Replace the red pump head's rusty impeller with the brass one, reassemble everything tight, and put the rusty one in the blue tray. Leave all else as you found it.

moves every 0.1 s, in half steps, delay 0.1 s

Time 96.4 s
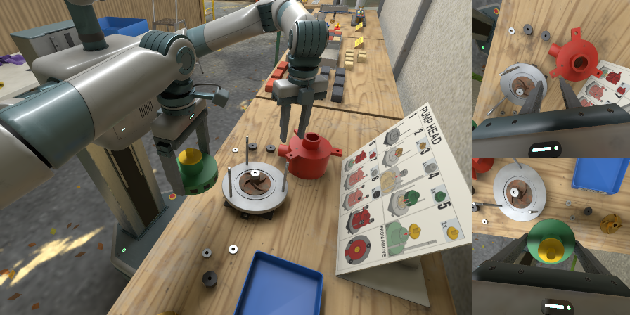C542 R469606344501600500465500406116e417550279 L536609385500600500599500515044e528544470

R455638479 L448514467500642500500e506532461
R468632487 L449516469500642500500e504534459
R481614493 L449516469500642500500e503532460
R487596499 L450518470500644500500e502532458
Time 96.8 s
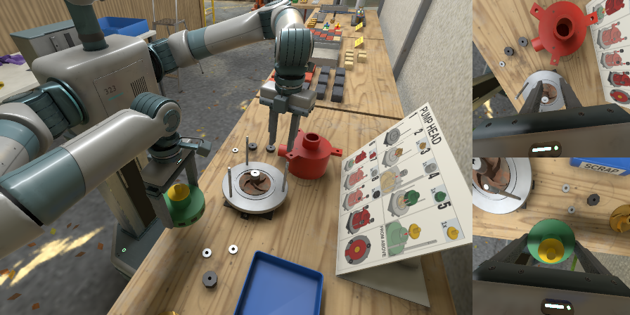C542 R461629340500600500465500406116e410564272 L527611379500600500577500437044e529548464

R493574500 L450520470500644500500e501532461
R497556502 L450522470500642500500e500532460
R498540501 L451524472500640500500e500536460
R499526503 L454524473500636500500e499536462
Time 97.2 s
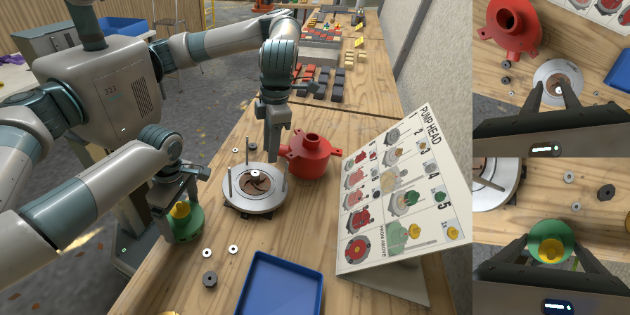C542 R459644339500600500465500406116e409573271 L519615373500600500505500400044e529553458

R499514503 L459526477501622502500e499534465
R499506503500500500512 L464528478498604501500e498532468
L471536485498572501500
L479544490498544501500
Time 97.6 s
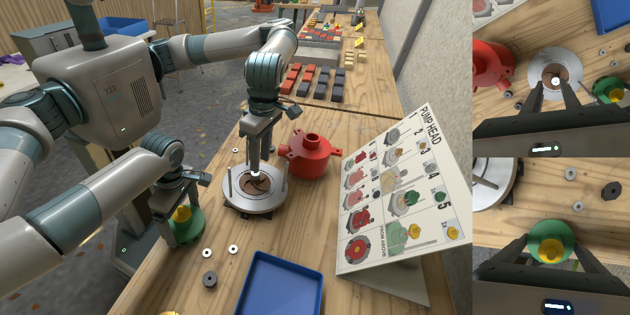C542 R459648339500600500465500406118e409575271 L512620369500600500436501423044e529558451

R499498503 L488542496500520500500
L494534499
L497520502500502500500
L499508503500500500460
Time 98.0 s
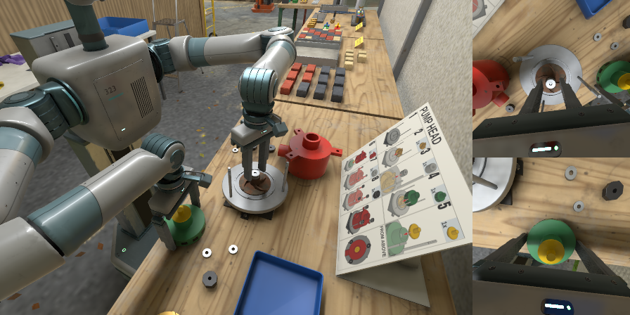C542 R459648339500600500465500406128e409575271 L509627367500600500423500437044e529563449

L499500503500500500460
L498498501498500501473
hold
hold
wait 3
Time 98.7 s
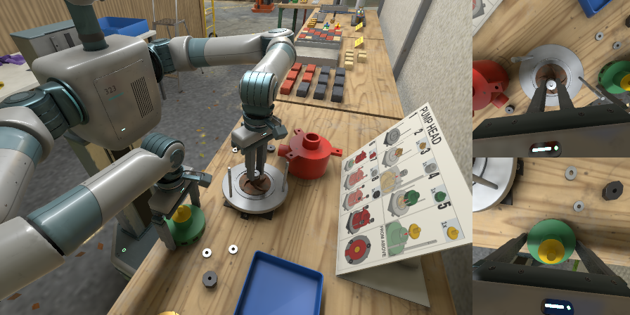C542 R459648339500600500465500406128e409575271 L510628367500600500422500437025e530564450

R499498503
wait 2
R499488503 L497498499500452500500
R499476503 L497498499500406500500e498492497
R499452503 L496498500500370500500
R499432503 L496498500500358500500e497484499
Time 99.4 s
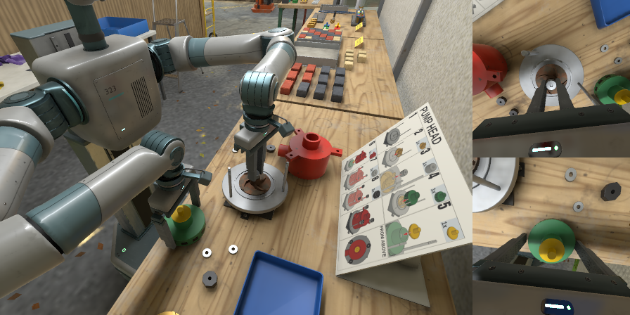C542 R460646339500600500465500406128e409574271 L510628367500600500446500416024e529563449

R498408501 L496498500499354498500
R498388501 L496498500499354498500e496482498
R501374497e489424505 L496498500499354498500
R505366490500500500461 L494498499500354500500
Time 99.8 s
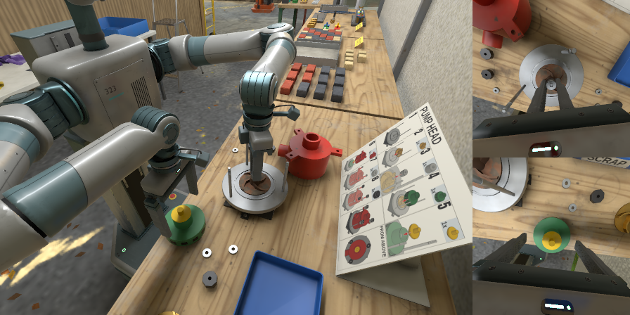C542 R460630339500600500465500406128e409567272 L510628367500600500526500403024e529560450

R509372485 L494498499498354501500e495480496
R509388485 L496498498498354501500
R507412486500500500460 L496498498498354501500
R505438490500500500461 L496498498498352501500e494478499
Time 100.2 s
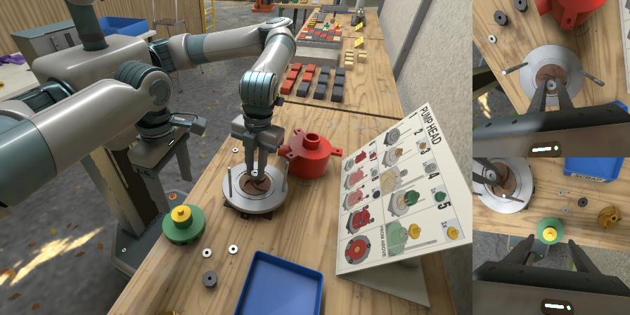C542 R461610337500600500465500406074e406554273 L510628368500600501589500455024e528557450

R505462492 L496498498499352498500
R501480497 L498498497499354498500
L498498497499354498500e492476495
L498498497497354499500
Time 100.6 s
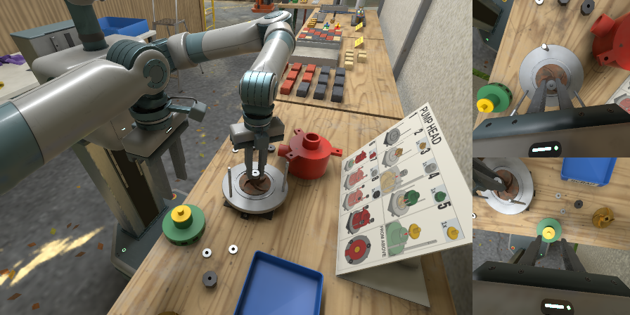C542 R462603336500600501465501406050e406551274 L510628368500600501593500538024e527553450

L498498497499352498500e491472497
L499498498499352498500
L499498498499354498500e488466496
L499498498499354498500
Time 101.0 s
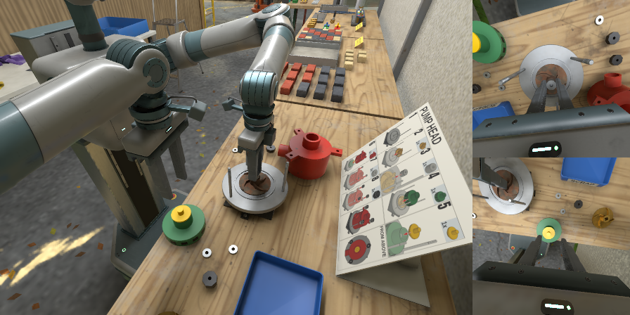C542 R462603336500600500465500406050e406551274 L509628367499600500533500594024e526548450

L499498498499354498500
L499498498501350497500e485466491
L499498498501356497500
L500498500501396497500
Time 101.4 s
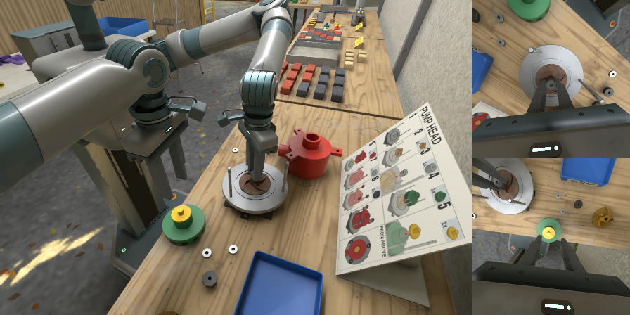C542 R462603335500600500465500406050e406551274 L509628367500600500451500587024e524543449

L500498500500450500513
L498498501500518500500
L499498503500570500500e507518500
R499498503 L499498503500610500500
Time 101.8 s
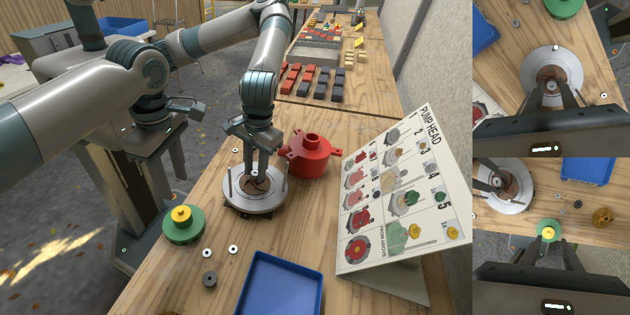C542 R462603335500600501465501406050e406551274 L509628367500600500432500573037e523540448

L499498503500630500500
L499498503500640500500e513534501
L499498503500644500500
L498498504500644500500
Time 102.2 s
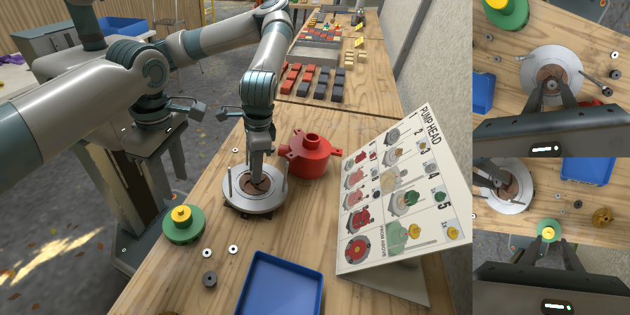C542 R462603335500600501465501406050e406551274 L510628367500600500500500600037e525545449

L499498503500644500500e511534502
L499498503500644500500
L499498503500644500500e508528502
L499500503500644500500
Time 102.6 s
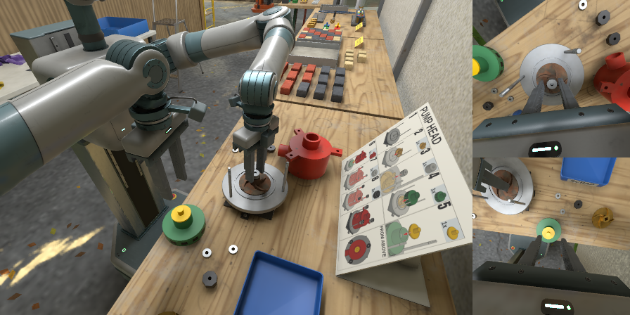C542 R462603335500600501465501406050e406551274 L510628367500600500575500567037e527550450

L499498503500646500500
L499500503500646500500e506526498
L499500503500646500500
L498498501500644500500
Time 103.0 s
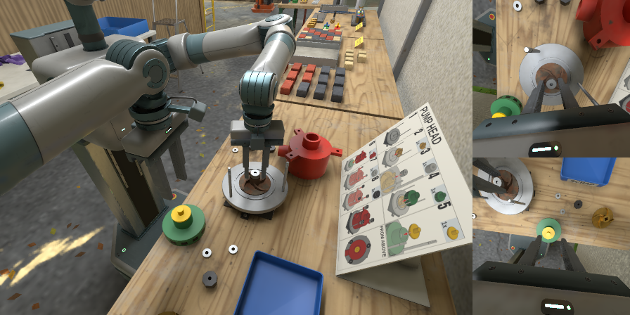C542 R462603335500600501465501406050e406551274 L510628367500600500599500488037e528555450

L498498501500644500500e504526495
L499498503500644500500
L498498504500646500500e503520498
L498500504500646500500
